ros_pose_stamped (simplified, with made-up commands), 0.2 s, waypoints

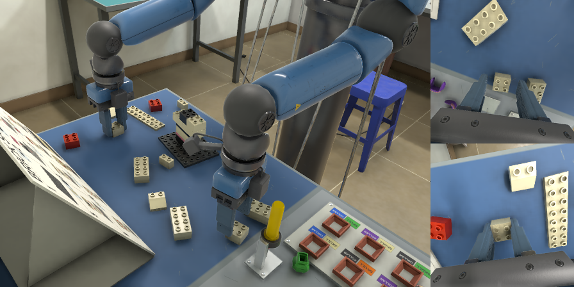R 420 -234 17, 0 0 -100, -100 -2 0, 31. L 426 179 46, 0 0 -100, -98 -22 0, 52. Base. Camera 785 457 539, -58 -55 -59, -72 69 7
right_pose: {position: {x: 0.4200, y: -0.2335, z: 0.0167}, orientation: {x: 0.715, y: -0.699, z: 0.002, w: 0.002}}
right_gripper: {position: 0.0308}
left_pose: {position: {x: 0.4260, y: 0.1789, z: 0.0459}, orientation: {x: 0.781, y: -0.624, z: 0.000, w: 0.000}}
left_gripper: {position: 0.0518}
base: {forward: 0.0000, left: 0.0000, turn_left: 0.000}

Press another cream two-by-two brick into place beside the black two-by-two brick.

right_pose: {position: {x: 0.4192, y: -0.2330, z: 0.0280}, orientation: {x: 0.715, y: -0.699, z: 0.001, w: 0.002}}
right_gripper: {position: 0.0000}
left_pose: {position: {x: 0.4259, y: 0.1788, z: 0.0463}, orientation: {x: 0.781, y: -0.624, z: 0.000, w: 0.000}}
base: {forward: -0.0001, left: 0.0002, turn_left: 0.000}
